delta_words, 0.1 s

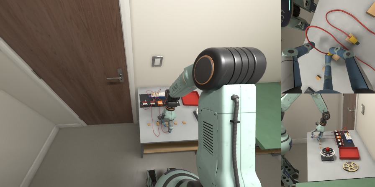R 196 661 290, 2 94 -35, -5 35 93, 33, tips 0 -48 147, 11 5 146, -11 6 146. Base. Camera 688, 0 74 68, 100 0 0

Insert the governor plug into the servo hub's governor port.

R away 3 tipaway 8 tipleft 1 close 15t500500500i490500496m510499496 B500500500
